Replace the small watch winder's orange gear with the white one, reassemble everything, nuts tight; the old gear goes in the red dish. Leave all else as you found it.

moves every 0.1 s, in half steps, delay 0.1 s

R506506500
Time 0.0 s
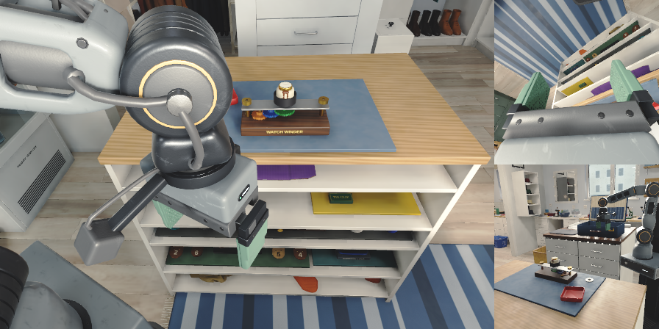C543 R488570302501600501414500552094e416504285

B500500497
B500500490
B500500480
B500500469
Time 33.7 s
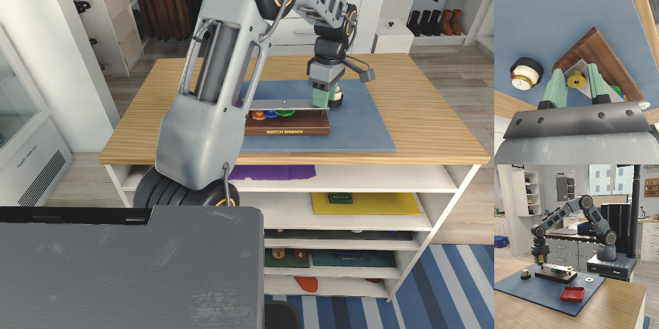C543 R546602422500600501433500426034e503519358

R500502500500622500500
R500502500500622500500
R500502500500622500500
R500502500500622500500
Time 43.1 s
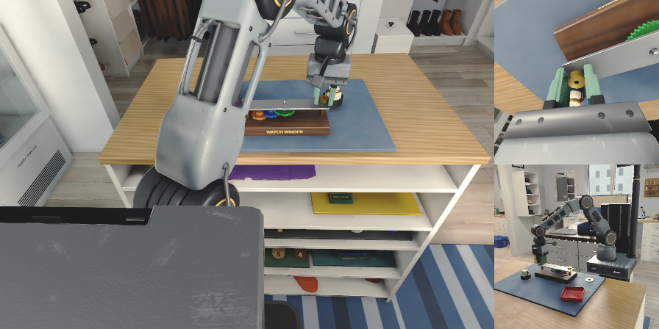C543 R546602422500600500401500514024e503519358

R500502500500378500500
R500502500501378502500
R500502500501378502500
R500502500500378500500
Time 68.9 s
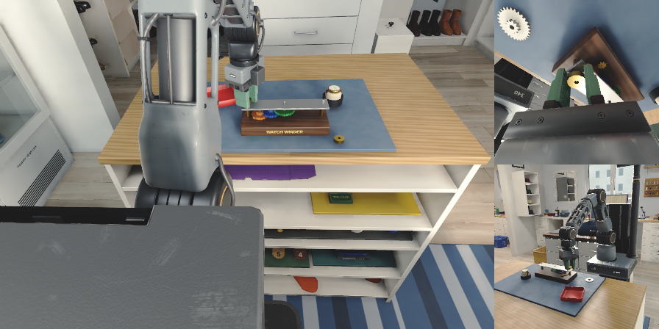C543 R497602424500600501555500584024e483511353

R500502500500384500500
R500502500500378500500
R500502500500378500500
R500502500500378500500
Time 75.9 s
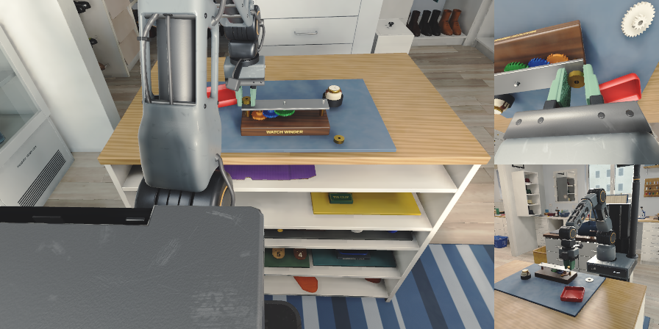C543 R497602424500600501400500495023e483511352

R500502500500378500500
R500502500500378500500
R500502500500378500500
R500502500500378500500
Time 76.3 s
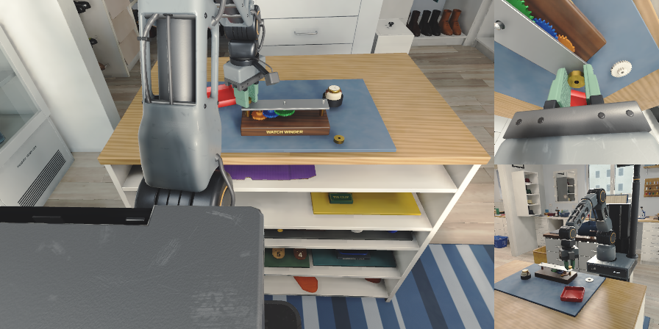C543 R497602424500600501441500419023e483511353

R500502500500378500500
R500502500500378500500
R500500500500380500500
R500500500500380500500
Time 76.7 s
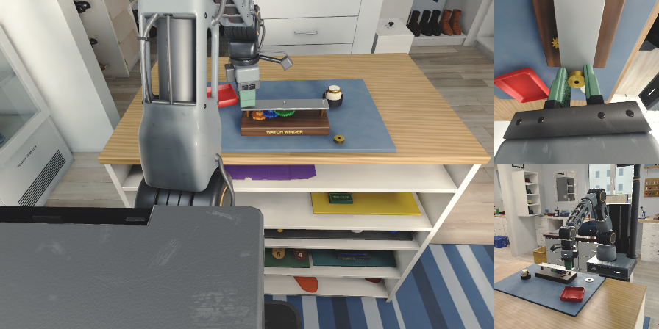C543 R497602424500600501527501404023e483511353

R500498500500378500500
R500498500500386500500
R500498500500428500500
R500500500500472500500
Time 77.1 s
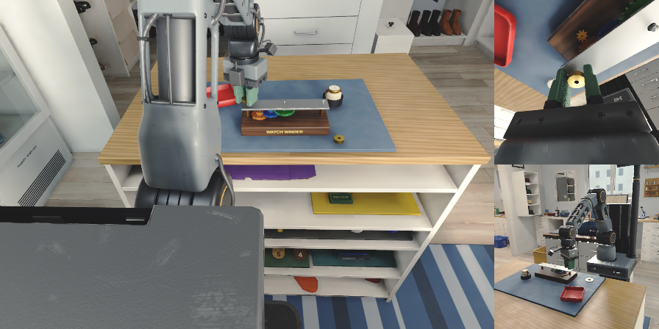C543 R497601424500600500589500454023e483511352

hold
hold
R500494500
R502486501500504500500
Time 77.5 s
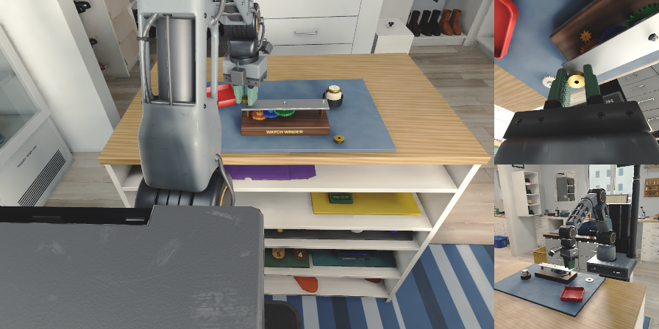C543 R497601424500600500591500459023e483511352

R509484512500516500500
R520488528500532500500
R535502549500556500500
R548516564500576500500
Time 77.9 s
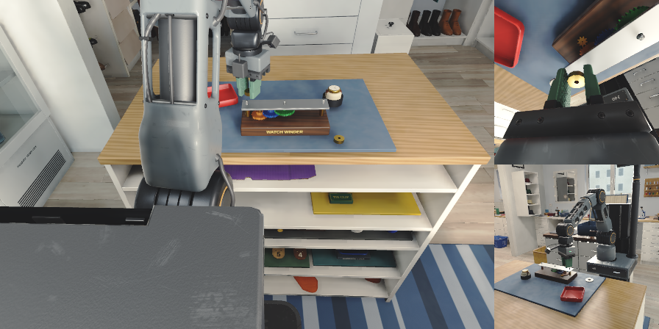C543 R500597428500600501583500444023e483511353

R552528573500586500500
R552536575502588499500
R546552565502578499500
R538568550502560499500
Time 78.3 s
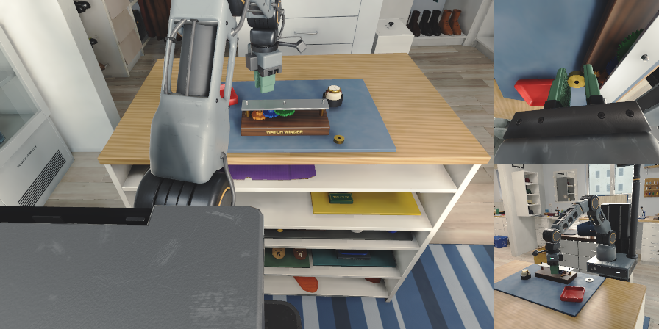C543 R510603444499600500535501406023e489520367

R523570531502536499500
R510562514500518500500
R503544503
R500530500
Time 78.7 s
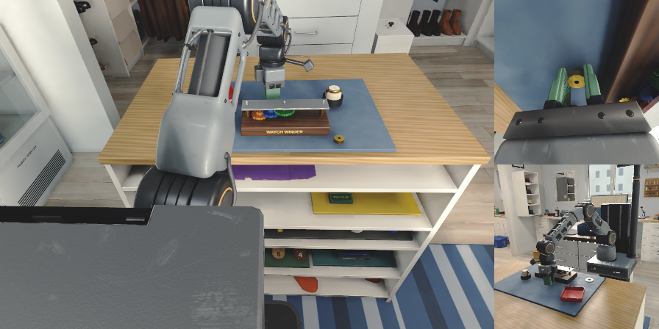C543 R515617449499600500512500401023e493530376

hold
R500506500
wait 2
R500506500499500498514
hold
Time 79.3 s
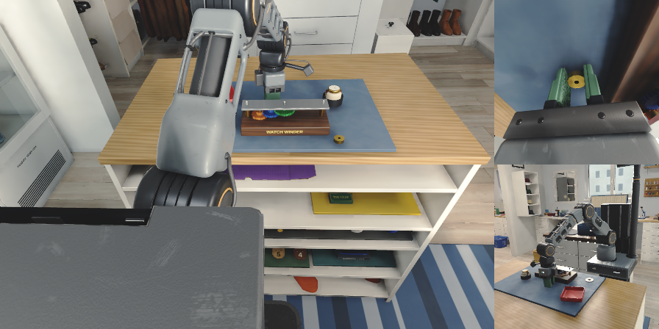C543 R515619449499600500512501401023e494531378

hold
hold
hold
hold
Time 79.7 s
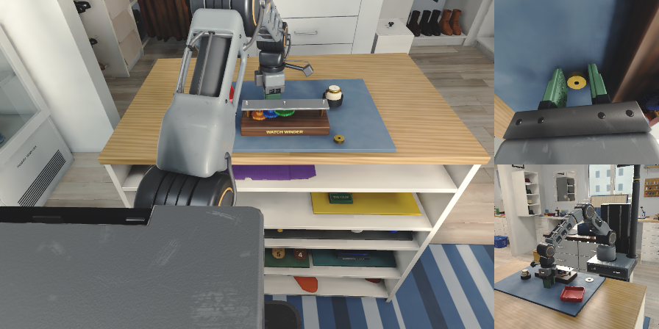C543 R515619449500600500512500401037e494531378

R500496500
R500484500
R500460494
R505434480500504500500
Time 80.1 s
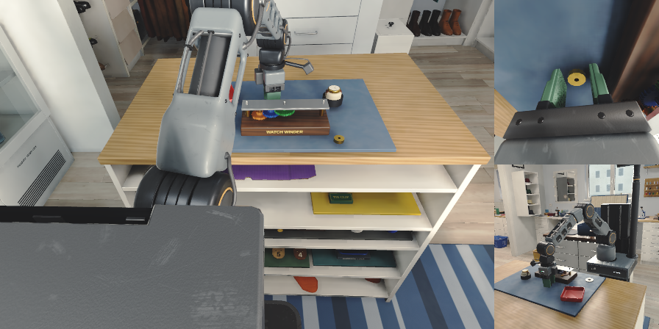C543 R515616449500600500512500401037e493531377

R512422458500508500510
R518428433500512500500
R522442416500516500517
R524456407500518500500
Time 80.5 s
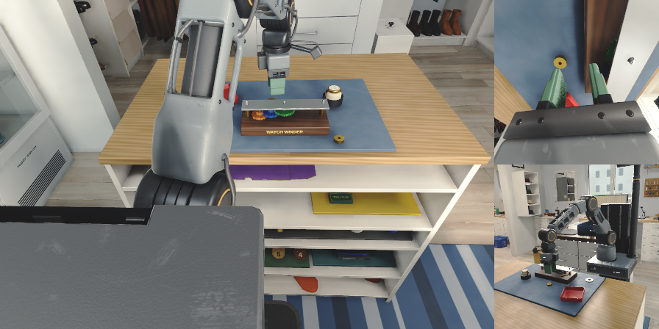C543 R518601438500600501505501400037e492521367

R521474420500516500516
R515494445498510501500
R507506469498506501500
hold
